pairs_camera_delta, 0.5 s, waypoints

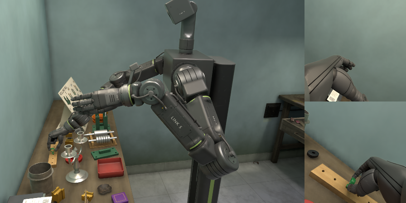R -486 231 1214, -26 96 12, -91 -21 -36, 7, tips 13 25 105, 13 53 106, 6 36 57, -8 35 50, -18 34 46. L -192 -12 753, -70 4 71, 69 -22 69, 81, tips 13 10 103, 18 -89 104, 3 -90 105, -11 -90 102, -24 -88 86. Base. Camera 689, 5 -94 -33

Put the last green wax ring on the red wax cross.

R: position x=+47 y=-144 z=+100 rotation rx=+0.0 ry=-0.9 rz=+16.9 grip=-7 thumb thumb_x=+0 thumb_y=+8 thumb_z=-2 index index_x=+1 index_y=-8 index_z=-2 middle middle_x=+0 middle_y=+0 middle_z=+0 ring ring_x=+0 ring_y=+0 ring_z=+0 little little_x=+0 little_y=+0 little_z=+0 | L: position x=+0 y=+0 z=+1 | base forward=+0 left=+0 turn_left=+0.0
